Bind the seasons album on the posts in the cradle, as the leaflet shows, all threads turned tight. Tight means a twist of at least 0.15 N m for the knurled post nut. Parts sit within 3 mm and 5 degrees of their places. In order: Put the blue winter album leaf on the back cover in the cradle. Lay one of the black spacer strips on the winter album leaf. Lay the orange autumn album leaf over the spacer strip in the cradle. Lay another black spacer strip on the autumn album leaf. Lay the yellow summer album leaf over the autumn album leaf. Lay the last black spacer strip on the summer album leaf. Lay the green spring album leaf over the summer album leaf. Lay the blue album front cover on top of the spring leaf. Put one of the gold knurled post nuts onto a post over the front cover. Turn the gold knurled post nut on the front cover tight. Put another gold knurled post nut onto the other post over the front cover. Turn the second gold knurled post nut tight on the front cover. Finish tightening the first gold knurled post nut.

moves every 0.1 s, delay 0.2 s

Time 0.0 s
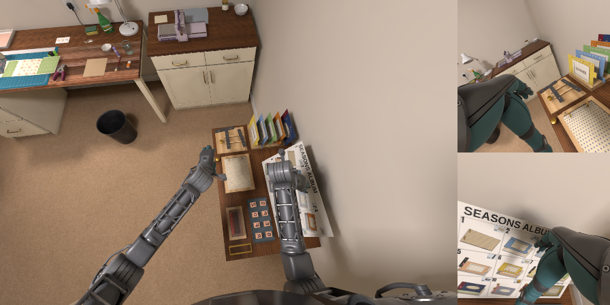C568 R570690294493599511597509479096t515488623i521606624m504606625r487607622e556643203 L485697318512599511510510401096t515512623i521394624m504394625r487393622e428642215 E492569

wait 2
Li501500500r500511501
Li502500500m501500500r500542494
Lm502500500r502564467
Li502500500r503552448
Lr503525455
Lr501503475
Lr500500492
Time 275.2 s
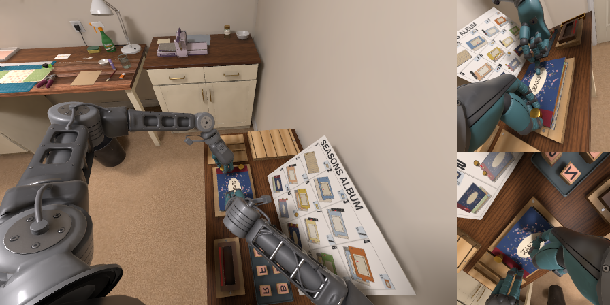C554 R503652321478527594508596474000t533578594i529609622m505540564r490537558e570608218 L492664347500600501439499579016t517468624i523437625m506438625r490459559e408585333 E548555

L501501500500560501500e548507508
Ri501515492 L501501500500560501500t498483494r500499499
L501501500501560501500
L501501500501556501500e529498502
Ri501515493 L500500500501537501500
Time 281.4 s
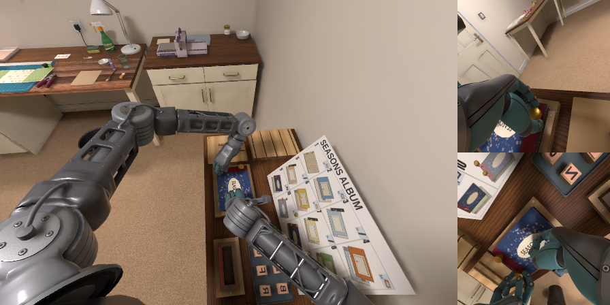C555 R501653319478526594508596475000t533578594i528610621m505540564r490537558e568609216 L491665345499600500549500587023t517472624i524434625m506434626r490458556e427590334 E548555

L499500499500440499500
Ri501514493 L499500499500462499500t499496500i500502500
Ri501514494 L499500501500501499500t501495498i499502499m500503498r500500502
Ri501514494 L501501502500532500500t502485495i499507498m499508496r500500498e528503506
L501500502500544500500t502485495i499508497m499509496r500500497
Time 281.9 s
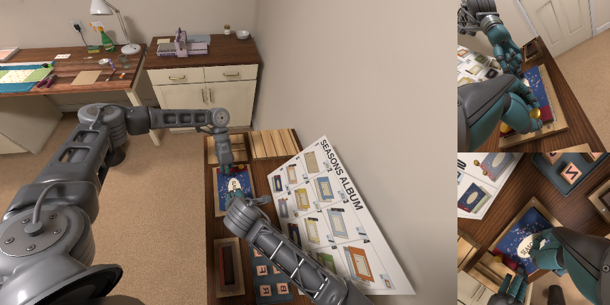C555 R501653319478526594508596475000t533578594i529610621m505540564r490537558e568609216 L490665345499600501468499595019t514470625i524436626m507436626r490460566e413588332 E548555

Ri501515493 L500500501500545500500t501483494i498511496m499509496r500500497
L500500501500545500500t500481493i498513495m500511495r500500497
L501500501500545501500t500479492i498514496m500512495r500500497
L501500501501545501500t500477491i498516495m500513494e525497502
Ri502516491 L500500501501536500500r500499497
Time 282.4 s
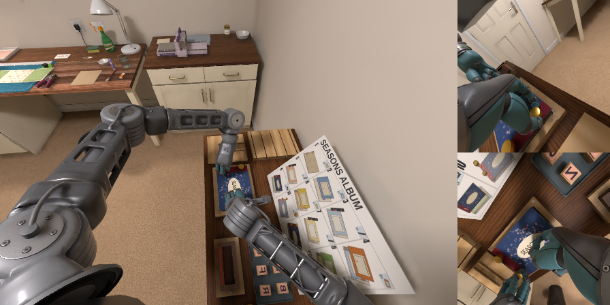C555 R501653319478526594508596475000t533578594i529610622m505540564r490537558e568609216 L491665345500600500540500592015t517467623i524436625m506437625r490460562e429591334 E548555

Ri502517491 L500500502501519500500
Ri502516491 L499500502t498478491r500499497
Ri501516492
L499500502500500500500
Lt497478491r500499499
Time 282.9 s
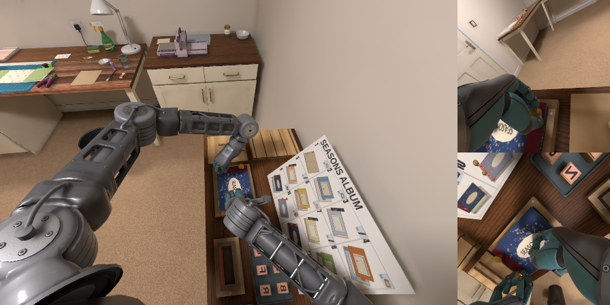C555 R501653319478526594508596475000t533578594i529610621m505540564r490537558e568609216 L491665345500600500573500568015t518466623i524436625m505438625r490459557e433590335 E548555

hold
L500500502501500500500t497484494i498512496m500509496
Lt499494498i499504499m500503499
Lt500501500i500499500m500499500r500501501
Lt500503500i500497500m500497500
L499500501t500504500i500497500m500497500
hold
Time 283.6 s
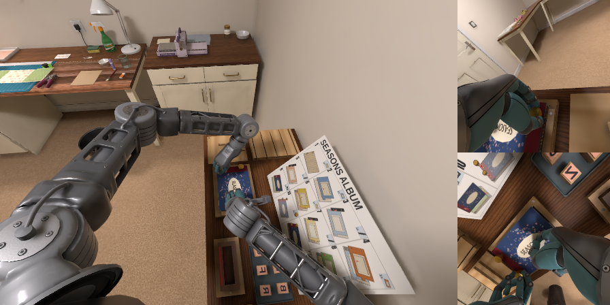C555 R501653319478526594508596475000t533578594i529610621m505540564r490537558e568609216 L491665345499600500573501568018t519467623i524433626m505436625r490458557e433590335 E548555

L499500500500496500500
L499500499500477500500i500501500
L498500498500455500500m501501499
L497500498500442500500e467499498
L497500498500440499500t497499501i500506500m501505500r500501509
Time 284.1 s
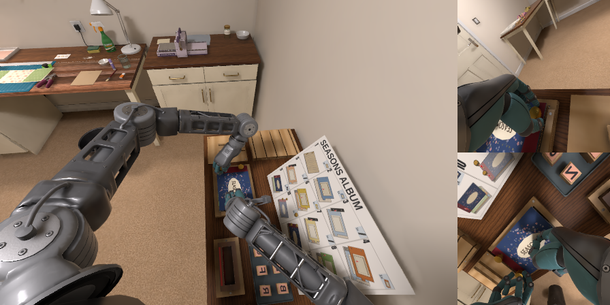C555 R501653319478526594508596475000t533578594i528610621m505540564r490537558e568609216 L491665345499600501558500581023t518471623i524432626m505433625r490459557e429590334 E548555

L499500499500440499500i500506500m501504501
L499500499500446499500i500506500
L500500500499480500500i499502499m500501499
L500500501499518500500t501491497i498506498m500506497r500500499e515502503
L502500502500540499500t502481493i498511496m499511495r500500497
